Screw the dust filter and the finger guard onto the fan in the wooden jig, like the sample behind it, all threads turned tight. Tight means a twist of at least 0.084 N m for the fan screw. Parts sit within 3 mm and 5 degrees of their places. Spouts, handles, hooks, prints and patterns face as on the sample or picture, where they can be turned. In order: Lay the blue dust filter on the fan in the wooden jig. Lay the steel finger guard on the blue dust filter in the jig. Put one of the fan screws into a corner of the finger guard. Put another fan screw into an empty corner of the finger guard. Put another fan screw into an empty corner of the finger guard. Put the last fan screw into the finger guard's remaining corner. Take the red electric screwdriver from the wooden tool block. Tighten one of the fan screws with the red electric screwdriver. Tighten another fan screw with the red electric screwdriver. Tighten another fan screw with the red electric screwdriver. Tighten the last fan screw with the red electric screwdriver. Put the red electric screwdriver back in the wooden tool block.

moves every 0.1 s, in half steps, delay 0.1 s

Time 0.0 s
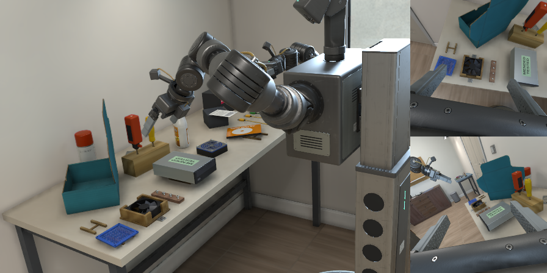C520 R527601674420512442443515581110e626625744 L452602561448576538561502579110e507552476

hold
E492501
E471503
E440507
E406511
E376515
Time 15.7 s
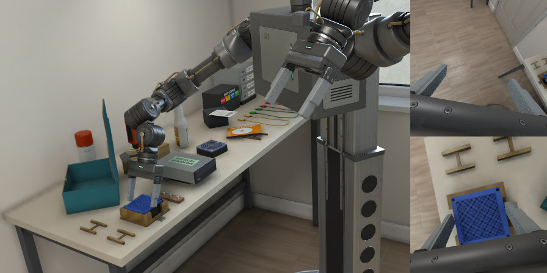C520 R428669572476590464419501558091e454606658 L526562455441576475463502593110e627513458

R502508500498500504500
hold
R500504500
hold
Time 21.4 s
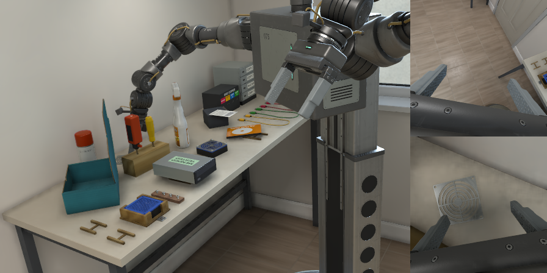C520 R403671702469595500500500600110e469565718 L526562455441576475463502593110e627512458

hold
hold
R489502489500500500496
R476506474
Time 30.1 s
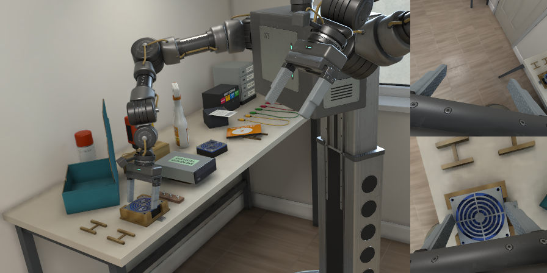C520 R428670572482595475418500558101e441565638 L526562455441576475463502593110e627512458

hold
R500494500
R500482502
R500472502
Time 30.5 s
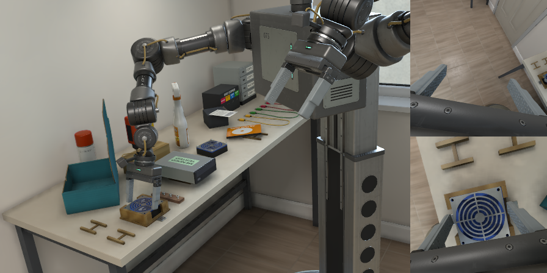C520 R428669572482595475418500558098e441564639 L526562455441576475463502593110e627512458

R500470500
R502478498
R500488500
hold
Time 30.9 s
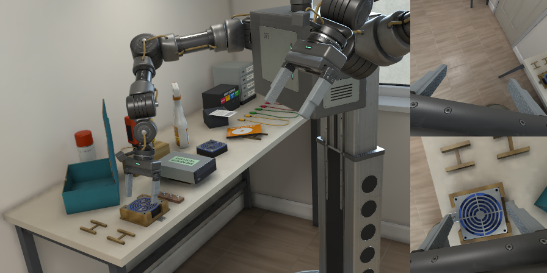C520 R428664572482595475418500558098e441561639 L526562455441576475463502593110e627512458

hold
R500500500
R500500500500502500460
R502496504498508502460
R503494512498514502460
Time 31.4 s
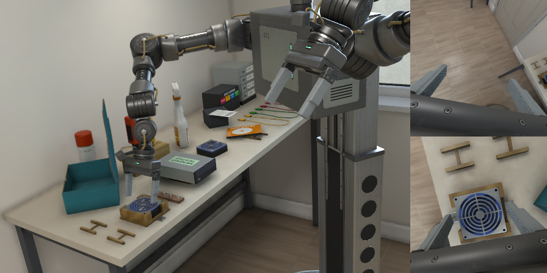C520 R428664572482595475419500559085e441561640 L526562455441576475463502593110e627512458

R505490522496524504460
R506488530494532504460
R508488538494538506463
R509492540494540506500
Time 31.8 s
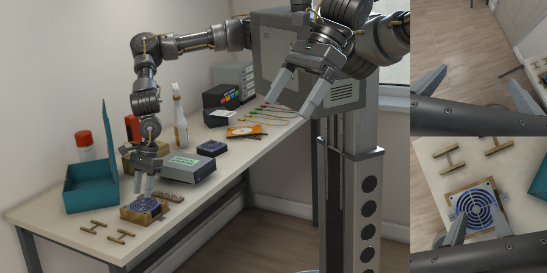C520 R430662577474594476432500573028e440561644 L526562455441576475463502593110e627512458

R509498542494542506500
R509504540494542506500e500506506
R509508540496542506500
R509508542497542508500
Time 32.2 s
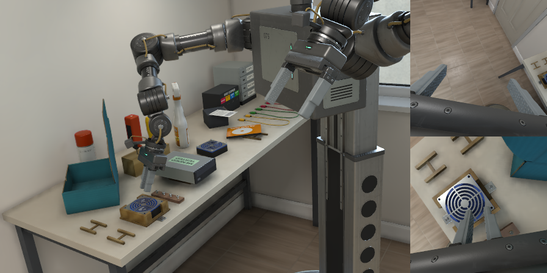C520 R431662585464592482454500589020e440562646 L526562455441576475463502593110e627513458

R509508540497540508500
R511510541497540508500
R511510541499542508500
R511510543501542508500
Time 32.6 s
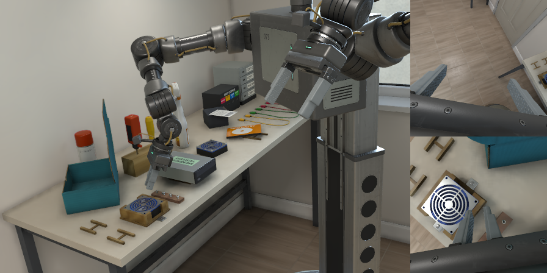C520 R433664593456589490480501598020e441565644 L526562455441576475463502593110e627513458

R509512542501542508500
R509514542501542508500
R510518537501540510500e509522453
R508518534501538510500e509512447
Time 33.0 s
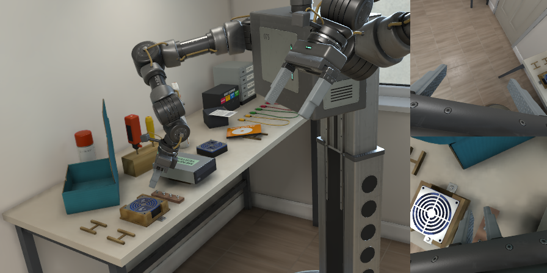C520 R435667601450587503507500600020e442569638 L526562455441576475463502593110e627513458

R506518524500530506500e509504453
R503514516502522504500e506500464
Re504498476
hold
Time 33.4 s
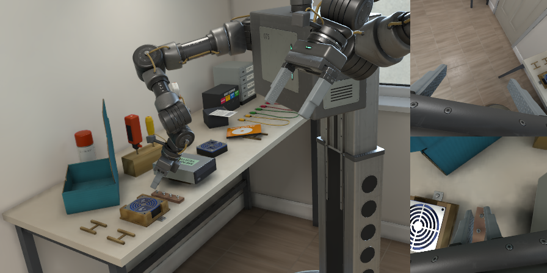C520 R436669604448585512522500598020e443570631 L526562455441576475463502593110e627512458

hold
hold
hold
R500510500
R502520502500502500500
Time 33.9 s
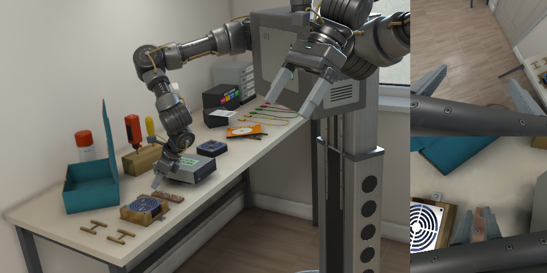C520 R436670604448585512522500598020e443570630 L526562455441576475463502593110e627513458

R502528502
R500526502
hold
R500506502
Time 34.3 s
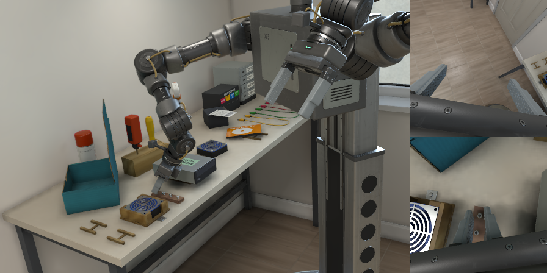C520 R436674604448585512523500597020e444574630 L526562455441576475463502593110e627513458

hold
hold
R500500500498500500480
hold
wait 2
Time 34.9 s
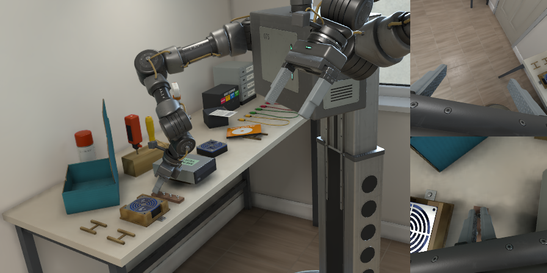C520 R436674604448585512523501597008e444574631 L526562455441576475463502593110e627513458

R500490500
R500470500
R493450490
R484440475e498436474
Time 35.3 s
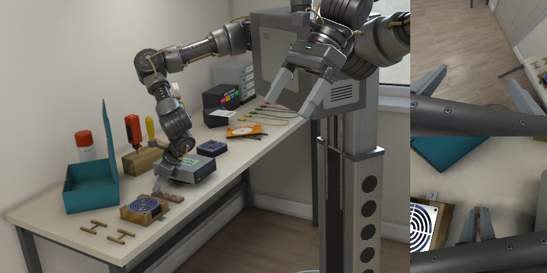C520 R436671604448585511522501597008e443570631 L526562455441576475463502593110e627513458

R467448450e503434458
R451466425e509450447
R440484406e513486451
R433492398e517508451
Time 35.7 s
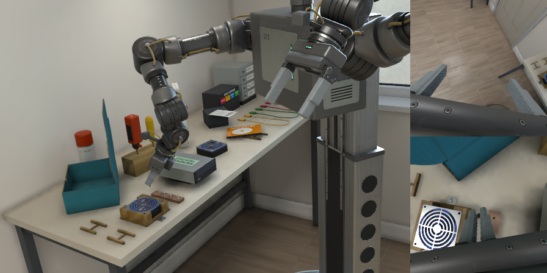C520 R429663594448585512523500597008e444561622 L526562455441576475463502593110e627512459

R438500406
R444504417
R456512435
R469518452
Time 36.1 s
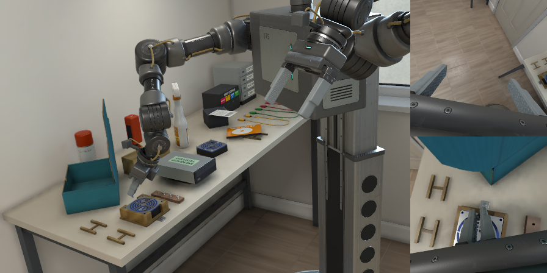C520 R417663577449585512523500597008e448565613 L526562455441576475463502593110e627512458

R480518471
R491512489
hold
hold
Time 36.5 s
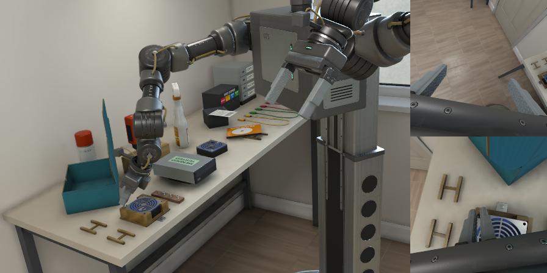C520 R414666571448585512523500597008e450567610 L526562455441576475463502593110e627512458

hold
hold
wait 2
R500502502502500500506
R498504502504500500500
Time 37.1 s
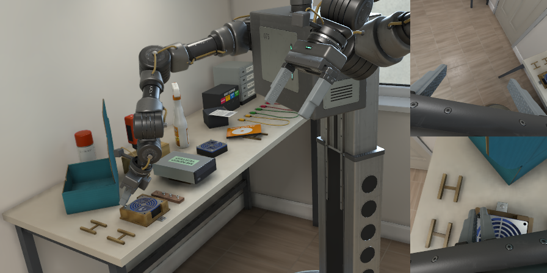C520 R414666572448585511523501597008e450567610 L526562455441576475463502593110e627512458

R500506500
R500506500
R500506500
R500508500
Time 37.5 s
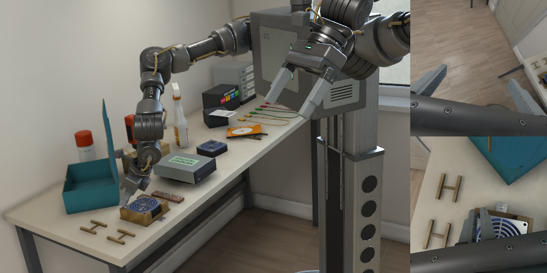C520 R414667572449585513523499597008e450568609 L526562455441576475463502593110e627512458

R500508500
R500508500
hold
hold
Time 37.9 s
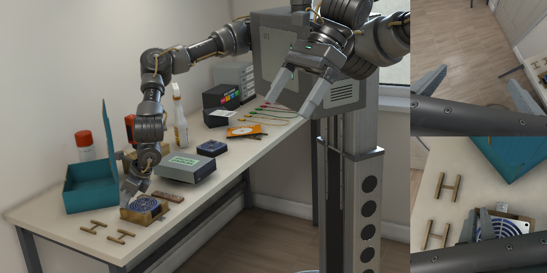C520 R414668572448585513523499597008e451569609 L526562455441576475463502593110e627512458

hold
R500502500500498498512
hold
hold
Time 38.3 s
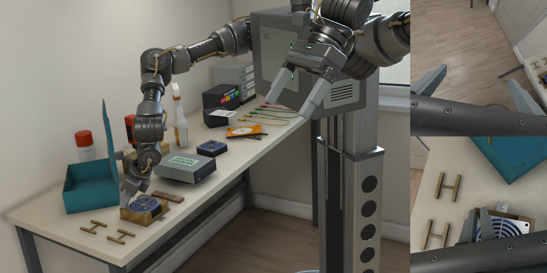C520 R414668572449585513522499598020e450569609 L526562455441576475463502593110e627512458

hold
R500498502
R504484502
R510470505
R531470516
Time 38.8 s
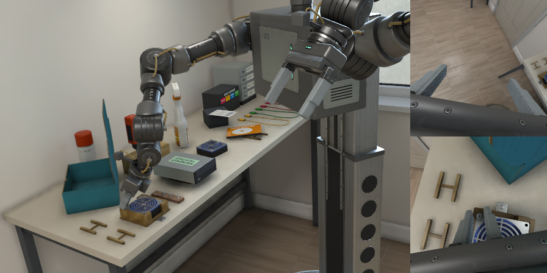C520 R414667572449585512522499598020e450567610 L526562455441576475463502593110e627512458

R556482528
R583500541
R597508548e496498506
R606514551498502498500e503490490
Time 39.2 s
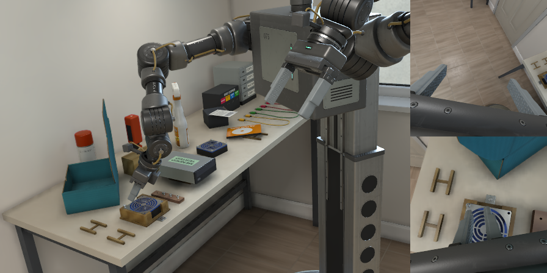C520 R426664577449585512522499598020e448566613 L526562455441576475463502593110e627513458

R606516551e512482469
R604520551e519490457
R595524548e521512459
R575526537e521518461
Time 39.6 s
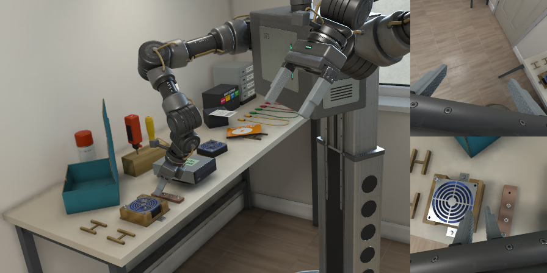C520 R445667587449585511522500598020e451564607 L526562455441576475463502593110e627512458

R548524525500500498500e522512466
R523516513e516502475
Re507498489
hold
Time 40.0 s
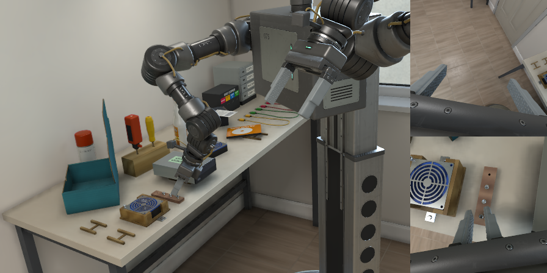C520 R454671591450586511522500598020e454566602 L526562455441576475463502593110e627512458

R500500500
hold
R500504500
R500512500
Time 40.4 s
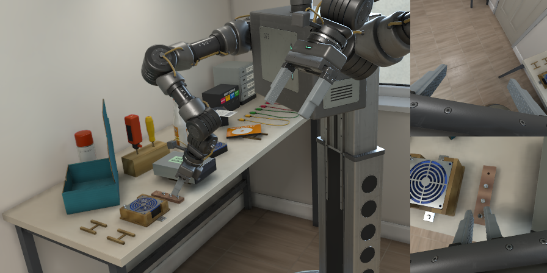C520 R454671591450586511522500598020e454566602 L526562455441576475463502593110e627512458

R500518500
R500518502
R500514500
hold
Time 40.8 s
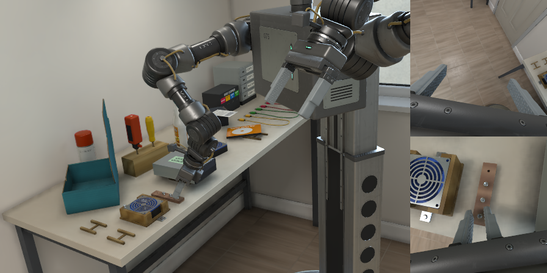C520 R454674591450586511522500598020e454569602 L526562455441576475463502593110e627512458

R500502500
hold
hold
R500500500500500500480
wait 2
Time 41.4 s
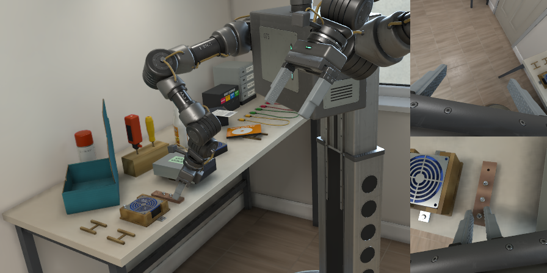C520 R454675591450586511522500598013e454569602 L526562455441576475463502593110e627512458

hold
hold
hold
R500488500
R500470500
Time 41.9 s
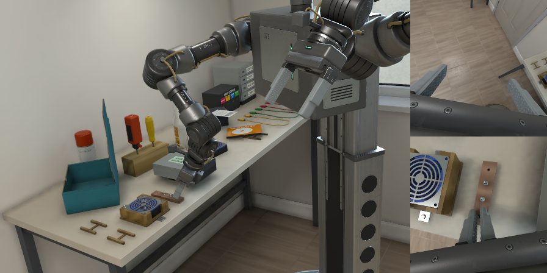C520 R454674591450586511522500598008e454569602 L526562455441576475463502593110e627512458

R493450490
R482440477
R465446454
R447468429
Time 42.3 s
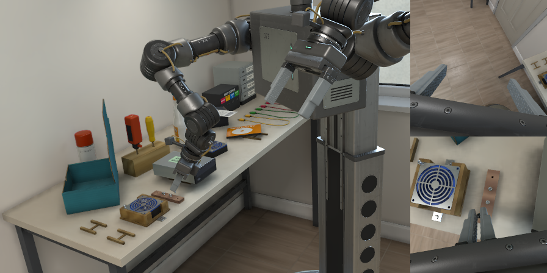C520 R451664587450586511522500598008e453560602 L526562455441576475463502593110e627512458

R434486412
R427496403e516494473 Le498500500
R432498408e516508473 Le498500500
R440504418e515524479
